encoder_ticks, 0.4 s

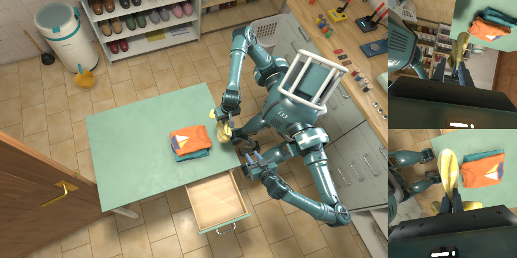R joints 145 10 -118 93 -36 79 -29, 383 -6 1095, 1 1 -100, 100 2 1, 5. L joints 93 86 -68 122 -32 69 131, 327 198 1107, 4 -87 -50, 100 4 1, 30. Torso joints 316. Base. Camera 678 449 2184, -12 -38 -92, -96 29 0
3703,2166,703,3101,1641,2951,1722,5,3106,3026,1274,3438,1687,2833,3534,30,316,0,0,2048

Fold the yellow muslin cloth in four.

3703,2167,703,3102,1641,2950,1721,7,3106,3025,1274,3438,1686,2833,3536,30,316,3,17,2048
